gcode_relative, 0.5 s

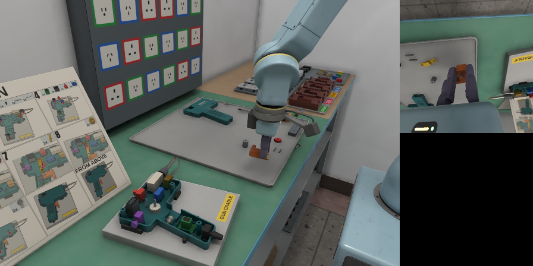R 378 121 76, 0 0 -100, -18 98 0, 18. Base. Camera 200 674 414, 48 -75 -46, -84 -55 1

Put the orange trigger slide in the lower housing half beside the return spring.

G91 G1 X41.5 Y112.1 Z17.9 A-0.2 B-0.3 C-45.5 S12.0
